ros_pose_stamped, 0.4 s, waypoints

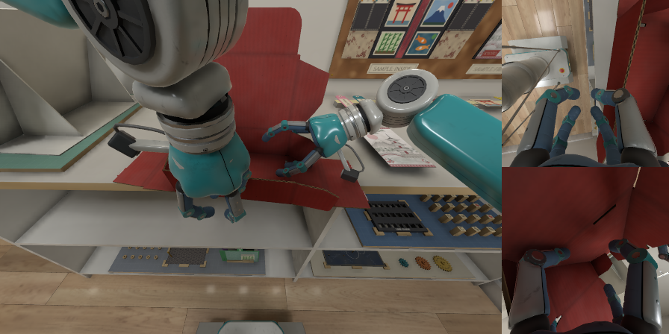R 448 -65 841, 10 81 -58, 0 58 81, 76, tips 0 -37 122, 51 0 123, 0 52 123, -59 0 122. L 309 44 859, 12 0 -99, 77 63 10, 26, tips 0 20 123, 20 0 123, 0 -20 123, -20 0 123. Base. Head 0 42. Camera 160 0 1064, 74 0 -67, 0 -100 0
right_pose: {position: {x: 0.4483, y: -0.0647, z: 0.8414}, orientation: {x: 0.022, y: 0.888, z: 0.457, w: 0.047}}
right_gripper: {position: 0.0758}
right_thumb: {thumb_x: 0.0000, thumb_y: -0.0372, thumb_z: 0.1216}
right_index: {index_x: 0.0512, index_y: 0.0000, index_z: 0.1233}
right_middle: {middle_x: 0.0000, middle_y: 0.0520, middle_z: 0.1235}
right_ring: {ring_x: -0.0594, ring_y: 0.0000, ring_z: 0.1224}
left_pose: {position: {x: 0.3094, y: 0.0439, z: 0.8592}, orientation: {x: 0.427, y: 0.902, z: 0.027, w: 0.055}}
left_gripper: {position: 0.0264}
left_thumb: {thumb_x: 0.0000, thumb_y: 0.0203, thumb_z: 0.1229}
left_index: {index_x: 0.0198, index_y: 0.0000, index_z: 0.1227}
left_middle: {middle_x: 0.0000, middle_y: -0.0195, middle_z: 0.1233}
left_ring: {ring_x: -0.0202, ring_y: 0.0000, ring_z: 0.1231}
base: {forward: 0.0000, left: 0.0000, turn_left: 0.000}
head: {pan: 0.001, tilt: 0.732}

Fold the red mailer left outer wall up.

right_pose: {position: {x: 0.4451, y: -0.0650, z: 0.8313}, orientation: {x: 0.025, y: 0.889, z: 0.456, w: 0.041}}
right_gripper: {position: 0.0937}
right_thumb: {thumb_x: 0.0000, thumb_y: -0.0549, thumb_z: 0.1229}
right_index: {index_x: 0.0516, index_y: 0.0000, index_z: 0.1233}
right_middle: {middle_x: 0.0000, middle_y: 0.0508, middle_z: 0.1233}
right_ring: {ring_x: -0.0521, ring_y: 0.0000, ring_z: 0.1235}
left_pose: {position: {x: 0.3159, y: 0.1114, z: 0.8805}, orientation: {x: 0.426, y: 0.903, z: 0.027, w: 0.054}}
left_gripper: {position: 0.0267}
left_thumb: {thumb_x: 0.0000, thumb_y: 0.0204, thumb_z: 0.1229}
left_index: {index_x: 0.0202, index_y: 0.0000, index_z: 0.1229}
left_middle: {middle_x: 0.0000, middle_y: -0.0202, middle_z: 0.1227}
left_ring: {ring_x: -0.0204, ring_y: 0.0000, ring_z: 0.1238}
base: {forward: -0.0001, left: 0.0000, turn_left: 0.000}
